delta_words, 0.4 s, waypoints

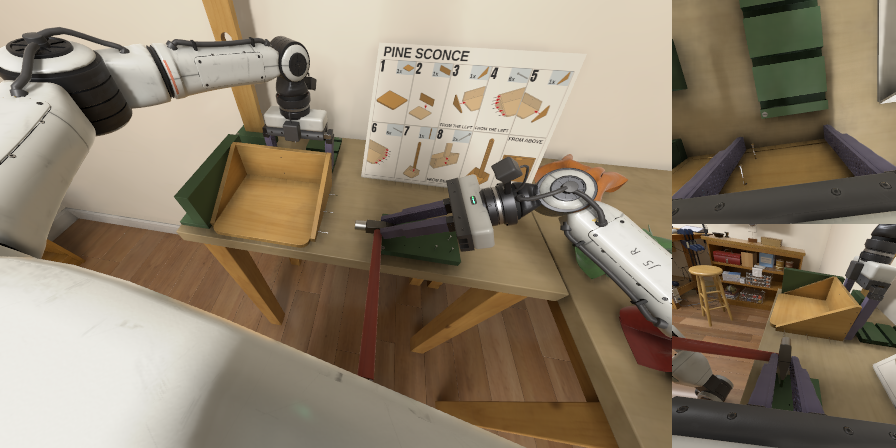R 105 361 275, -85 50 15, 17 0 99, 20. L -87 399 481, 0 100 -2, 98 0 -18, 128. Base. Head 20 52. Camera 415, 0 79 62, 100 0 0

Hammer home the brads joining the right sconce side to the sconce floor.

R up 1 tipaway 0 close 20 L up 5 away 3 cw 1 B500500501 E499500
